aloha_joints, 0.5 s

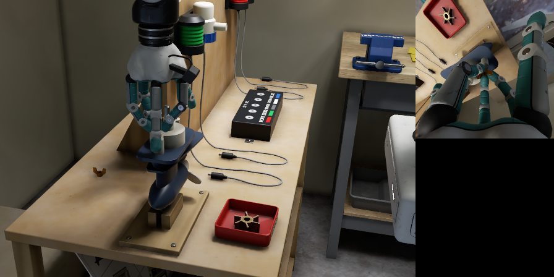R joints -7 19 102 0 59 8, 576 65 235, 0 0 -100, 100 -1 0, 11, tips 0 -12 147, 101 -33 139, 8 11 146, -8 11 146, -100 -33 139. Torso joints 697. Base. Camera 278 882 606, 22 -88 -42, -97 -25 2
[-0.125, 0.335, 1.782, -0.002, 1.023, 0.131, 0.07, 0.000, -0.012, 0.147, 0.101, -0.033, 0.139, 0.008, 0.011, 0.146, -0.008, 0.011, 0.146, -0.100, -0.033, 0.139, 0.697, 0.000, 0.000, 0.000]

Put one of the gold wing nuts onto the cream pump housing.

[-0.121, 0.367, 1.769, 0.004, 1.033, 0.124, 0.00, 0.000, -0.009, 0.145, 0.105, -0.034, 0.135, 0.006, 0.009, 0.145, -0.006, 0.010, 0.145, -0.101, -0.033, 0.138, 0.697, 0.000, 0.000, 0.000]
